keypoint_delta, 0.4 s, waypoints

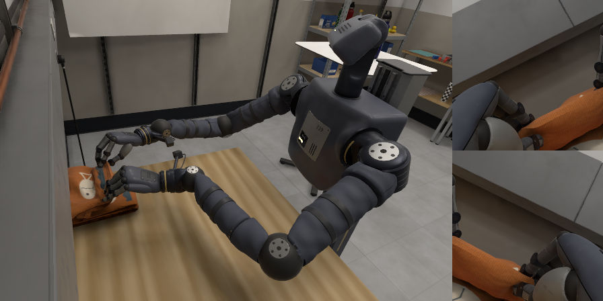R -314 543 682, -49 63 -61, -54 -76 -35, 0, tips 19 38 124, 22 55 127, 2 50 126, -12 47 122, -27 49 109. L -256 543 573, -78 62 -7, 59 76 26, 1, tips 19 -35 124, 22 -54 127, 3 -48 126, -12 -47 121, -32 -67 113. Base. Camera 637, 6 55 83, 99 -11 0

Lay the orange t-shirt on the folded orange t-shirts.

R505503502510510505508512505t503544474i496468484m504488493r500500500l499501500 L505502503507508505511516506t502459477i496527486m503514492r500500500l500500500 B500500500
